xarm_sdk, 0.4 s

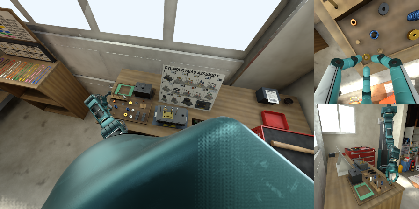R 626 6 918, 0 0 -100, -96 29 0, 29, tips 0 -22 153, 20 11 153, -20 11 153. Base. Head -39 61. Camera 80 -42 1714, 37 -30 -88, -63 -77 0
arm.set_servo_cartesian([626.2, 6.0, 917.8, -180.0, 0.0, -106.8])
arm.set_gripper_position(164)
arm.move_thumb(0.0, -22.2, 152.8)
arm.move_index(19.7, 11.3, 152.6)
arm.move_middle(-19.7, 11.4, 152.9)
base.move(0.0, 0.0, 0.0)
head.move(-39.4, 61.3)

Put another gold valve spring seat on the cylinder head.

arm.set_servo_cartesian([624.2, 10.2, 888.3, -180.0, 0.0, -111.0])
arm.set_gripper_position(165)
arm.move_thumb(0.0, -22.3, 152.8)
arm.move_index(19.6, 10.9, 152.5)
arm.move_middle(-20.2, 10.9, 152.8)
